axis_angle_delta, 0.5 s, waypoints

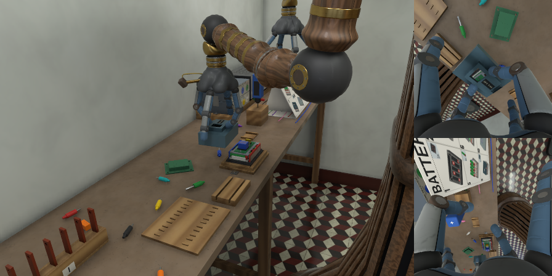R 401 -549 279, 0 0 -100, -63 78 0, 63, tips 0 -42 173, 143 0 160, 0 41 173, -145 0 159. L 471 -27 166, 1 0 -100, 100 9 0, 43, tips 0 31 177, 117 0 177, 0 -31 177, -116 0 177. Base. Camera 35 820 513, 46 -80 -39, -88 -47 -5

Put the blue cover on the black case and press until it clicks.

right position: 0.0 0.0 0.0; gripper: 6.4; thumb: 0.0 0.0 0.0; index: 0.3 0.0 -0.3; middle: 0.0 0.0 0.0; ring: -0.1 0.0 -0.2
left position: -5.7 -8.2 -2.0; rotation: 0.00 0.05 -1.00 4.8; gripper: 2.8; thumb: 0.0 -3.0 -1.8; index: 0.0 0.0 0.0; middle: 0.0 4.4 -2.9; ring: -0.1 0.0 0.0
base: 0.0 0.0 0.0
